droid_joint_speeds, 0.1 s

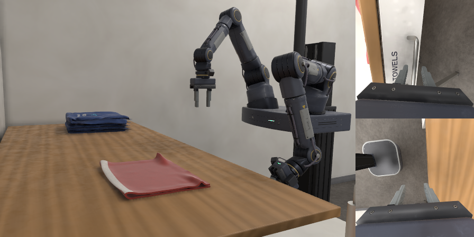R joints -29 37 -14 100 -14 50 -63, 455 -94 982, -1 0 -100, 100 -1 -1, 49. L joints 22 79 -31 103 -30 -69 -83, 477 378 709, 82 -1 -57, -57 0 -82, 36. Torso joints 569. Base. Camera 1153 1146 1086, -42 -90 -12, -91 42 1

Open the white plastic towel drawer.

[0.00, 0.00, 0.00, 0.00, 0.00, 0.00, 0.00, 0.55, -0.01, 0.08, 0.04, -0.20, 0.05, 0.14, 0.04, 0.67, 0.000, 0.000, 0.000, 0.00]
